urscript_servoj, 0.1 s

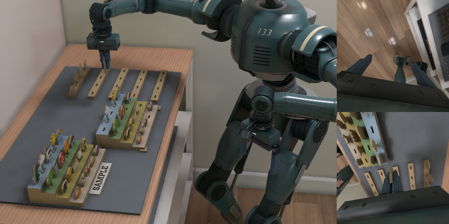R joints 78 77 -68 100 89 -102 -19, 415 -435 186, -1 0 -100, 66 -75 -1, 4. L joints 80 69 -80 124 -93 93 -126, 369 282 130, 0 0 -100, 0 -100 0, 110. Torso joints 370. Base. Camera 1393 1149 1129, -53 -66 -53, -77 64 -2
servoj([1.3687, 1.3440, -1.1781, 1.7413, 1.5611, -1.7831, -0.3396]) # right
rq_move(245) # right
servoj([1.3956, 1.2124, -1.3949, 2.1585, -1.6158, 1.6148, -2.2011]) # left
rq_move(0) # left
set_torso([0.370])
set_base([0.000, 0.000, 0.0000])

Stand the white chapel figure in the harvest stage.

servoj([1.4360, 1.1711, -1.2367, 1.7106, 1.5520, -1.7931, -0.1982]) # right
rq_move(255) # right
servoj([1.3995, 1.2125, -1.3923, 2.1577, -1.6104, 1.6188, -2.2019]) # left
set_torso([0.368])
